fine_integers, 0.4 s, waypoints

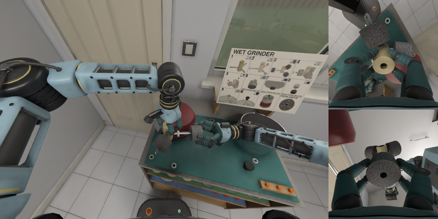R 385 -150 1021, -1 100 -3, -98 0 18, 50, tips 19 -33 130, 19 34 131, -19 34 131, -19 -33 131. L 386 -21 1069, 1 -1 -100, 81 59 0, 18, tips 19 18 130, 19 -17 130, -19 -16 130, -19 16 130. Base. Camera 135 -3 1442, 68 -1 -73, -1 -100 0
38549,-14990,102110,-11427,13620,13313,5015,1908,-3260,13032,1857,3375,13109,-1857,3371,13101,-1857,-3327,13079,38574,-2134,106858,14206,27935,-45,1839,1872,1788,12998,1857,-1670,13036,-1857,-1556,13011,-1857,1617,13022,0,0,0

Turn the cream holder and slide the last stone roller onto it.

38569,-10530,102108,-11422,13613,13302,3518,1796,-527,12222,2057,-924,11210,-1657,-929,11202,-1657,873,11280,38516,-2110,107243,14213,27949,43,305,1673,-717,11742,2657,2233,10434,-1057,2147,10507,-1057,-2083,10620,-8,-5,0
